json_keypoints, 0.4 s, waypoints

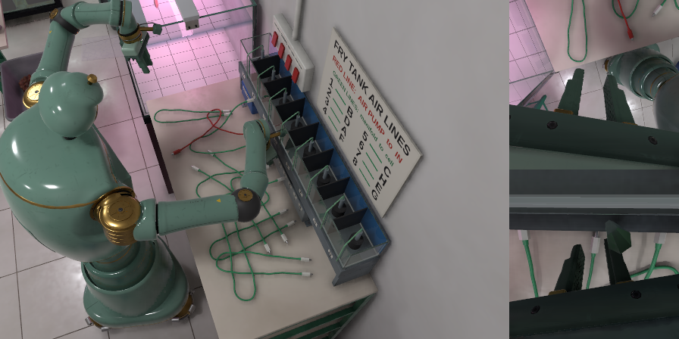R 604 -167 67, 26 0 -97, -6 -100 -2, 26. L 399 233 322, 13 -13 -98, -71 -70 0, 26. Base. Camera 46 -800 1351, 33 41 -85, 80 -60 2
{"right": {"points": [573.3, -167.2, 183.0, 605.7, -143.9, 67.5, 603.1, -190.3, 66.7]}, "left": {"points": [383.4, 248.3, 439.9, 382.5, 216.5, 321.9, 415.4, 249.1, 321.9]}, "base": [0.0, 0.0, 0.000]}

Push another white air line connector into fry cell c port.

{"right": {"points": [568.6, -165.3, 178.4, 605.8, -143.2, 64.0, 601.0, -190.3, 63.2]}, "left": {"points": [383.0, 247.9, 439.4, 382.2, 215.9, 321.4, 415.0, 248.7, 321.4]}, "base": [-0.1, 0.1, 0.000]}
